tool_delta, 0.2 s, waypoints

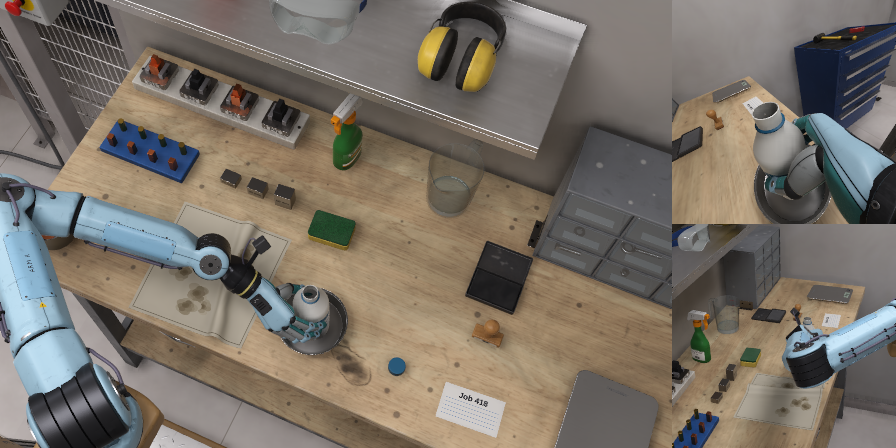R -41 1515 578, 71 66 23, 30 0 -95, 61, tips 15 9 124, 21 83 126, 4 87 125, -13 84 122, -27 77 109. Camera 1621, 0 89 45, 100 0 0

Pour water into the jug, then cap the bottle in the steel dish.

R499500501499499500485t504550485i499469494m501481497r500494500l500500500
